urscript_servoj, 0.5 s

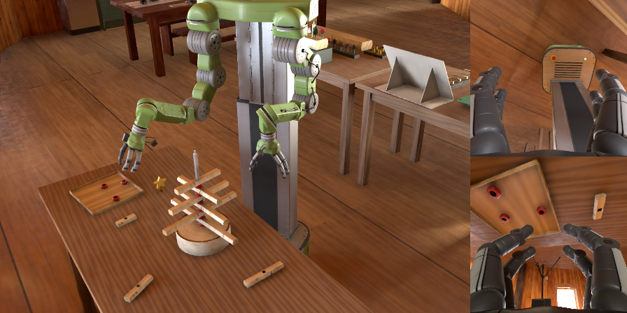R joints 8 -10 44 83 129 114 79, 553 -325 164, 37 -29 -88, 62 79 0, 41, tips 18 -29 147, 18 29 146, -18 29 147, -18 -28 146. L joints -8 -52 41 118 129 137 -133, 252 172 90, 0 0 -100, 0 -100 0, 126, tips 18 74 147, 18 -74 147, -18 -74 147, -18 74 147. Torso joints 736. Base. Camera 1846 910 1131, -76 -43 -48, -46 89 -6
servoj([0.1436, -0.1663, 0.7670, 1.4501, 2.2534, 1.9820, 1.3796]) # right
rq_move(172) # right
set_thumb([0.018, -0.029, 0.147]) # right
set_index([0.018, 0.029, 0.146]) # right
set_middle([-0.018, 0.029, 0.147]) # right
set_ring([-0.018, -0.028, 0.146]) # right
servoj([-0.1441, -0.9091, 0.7166, 2.0612, 2.2447, 2.3831, -2.3244]) # left
rq_move(0) # left
set_thumb([0.018, 0.074, 0.147]) # left
set_index([0.018, -0.074, 0.147]) # left
set_middle([-0.018, -0.074, 0.147]) # left
set_ring([-0.018, 0.074, 0.147]) # left
set_torso([0.736])
set_base([0.000, 0.000, 0.0000])

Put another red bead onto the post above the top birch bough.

servoj([0.3770, -0.1161, 0.5514, 1.4274, 2.4688, 1.5184, 1.5123]) # right
set_ring([-0.018, -0.029, 0.146]) # right
servoj([-0.1450, -0.9090, 0.7167, 2.0609, 2.2438, 2.3834, -2.3240]) # left
set_base([0.000, 0.000, 0.0001])
